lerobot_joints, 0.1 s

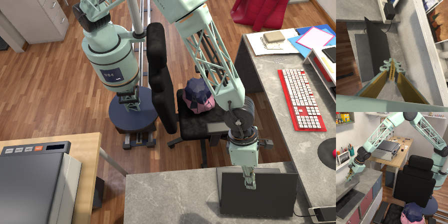R joints -41 53 85 -35 14 3, 862 656 932, 46 21 -86, 85 -39 36, 0. Torso joints 162. Base. Camera 1001 394 1748, -52 -5 -85, 5 100 -8
{"j1.pos": -40.9, "j2.pos": 53.1, "j3.pos": 85.3, "j4.pos": -34.5, "j5.pos": 14.5, "j6.pos": 2.6, "grip.pos": 0, "t1.pos": 162.1, "forward.pos": 0.0, "left.pos": 0.0, "turn_left.pos": 0.0}

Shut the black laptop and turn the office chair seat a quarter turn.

{"j1.pos": -41.0, "j2.pos": 53.4, "j3.pos": 85.7, "j4.pos": -36.6, "j5.pos": 13.6, "j6.pos": 4.8, "grip.pos": 0, "t1.pos": 162.1, "forward.pos": 0.0, "left.pos": 0.0, "turn_left.pos": 0.0}
